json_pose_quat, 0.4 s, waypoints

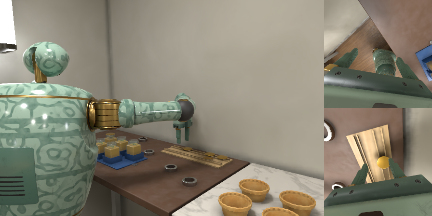R 535 -513 70, 0 1 -100, 77 -64 -1, 59. L 481 236 154, 0 -1 -100, 0 -100 1, 110. Base. Camera -772 -491 435, 99 7 -14, 6 -100 -2
{"right": {"position": [0.535, -0.513, 0.070], "rotation": [0.005, -0.904, -0.427, 0.000], "gripper": 0.059}, "left": {"position": [0.481, 0.236, 0.154], "rotation": [0.003, 1.000, 0.000, 0.001], "gripper": 0.110}, "base": [0.000, 0.000, 0.000]}

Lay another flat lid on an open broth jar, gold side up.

{"right": {"position": [0.535, -0.539, 0.040], "rotation": [0.001, -0.904, -0.427, 0.000]}, "base": [0.000, 0.000, 0.001]}
